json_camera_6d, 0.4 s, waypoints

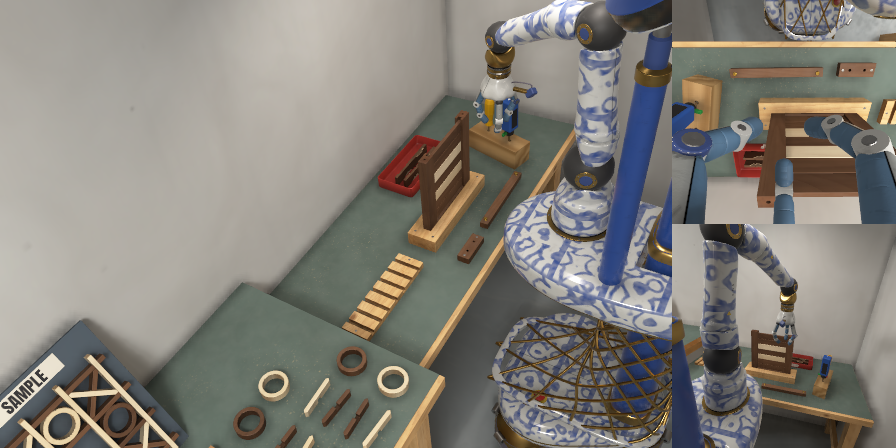R 432 -277 1757, 13 70 70, -89 39 -22, 44, tips 0 -30 147, 26 15 147, -26 15 147. Base. Camera 1395, -15 -71 -69
{"arm": {"position": [0.432, -0.277, 1.757], "rotation": [0.429, 0.597, -0.678, -0.894, 0.387, -0.225], "gripper": 0.044, "thumb": [0.000, -0.030, 0.147], "index": [0.026, 0.015, 0.147], "middle": [-0.026, 0.015, 0.147]}, "base": [0.000, 0.000, 0.000]}

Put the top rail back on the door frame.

{"arm": {"position": [0.485, -0.170, 1.865], "rotation": [0.427, 0.586, -0.689, -0.891, 0.402, -0.210], "gripper": 0.052, "thumb": [0.000, -0.034, 0.147], "index": [0.030, 0.017, 0.147], "middle": [-0.029, 0.017, 0.147]}, "base": [0.000, 0.000, 0.000]}
